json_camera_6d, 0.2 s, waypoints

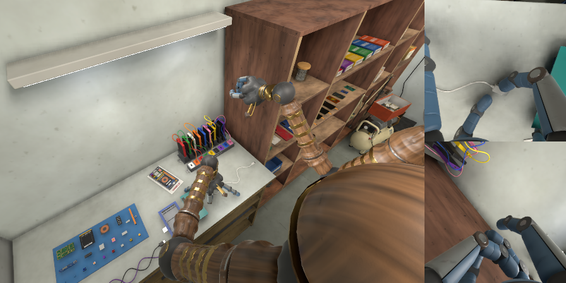R 116 -249 967, -53 -24 81, -28 -86 -44, 0, tips 0 33 117, 17 0 179, 0 -8 151, -18 0 179. L -3 290 1108, 3 68 74, -11 74 -67, 25, tips 0 22 163, 146 0 158, 0 -22 163, -143 0 160. Base. Camera 1020, -3 -67 -74
{"right": {"position": [0.116, -0.249, 0.967], "rotation": [-0.804, 0.454, -0.383, -0.276, -0.857, -0.435], "gripper": 0.000, "thumb": [0.000, 0.033, 0.117], "index": [0.017, 0.000, 0.179], "middle": [0.000, -0.008, 0.151], "ring": [-0.018, 0.000, 0.179]}, "left": {"position": [-0.003, 0.290, 1.108], "rotation": [0.994, 0.057, -0.095, -0.107, 0.735, -0.669], "gripper": 0.025, "thumb": [0.000, 0.022, 0.163], "index": [0.146, 0.000, 0.158], "middle": [0.000, -0.022, 0.163], "ring": [-0.143, 0.000, 0.160]}, "base": [0.000, 0.000, 0.000]}

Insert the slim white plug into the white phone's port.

{"right": {"position": [0.116, -0.249, 0.967], "rotation": [-0.804, 0.455, -0.383, -0.277, -0.857, -0.435], "gripper": 0.000, "thumb": [0.000, 0.035, 0.122], "index": [0.017, 0.000, 0.179], "middle": [0.000, -0.021, 0.139], "ring": [-0.018, 0.001, 0.179]}, "left": {"position": [-0.007, 0.281, 1.116], "rotation": [0.999, 0.005, -0.049, -0.037, 0.737, -0.675], "gripper": 0.025, "thumb": [0.000, 0.023, 0.163], "index": [0.146, 0.000, 0.158], "middle": [0.000, -0.022, 0.162], "ring": [-0.146, 0.000, 0.157]}, "base": [0.000, 0.000, 0.000]}
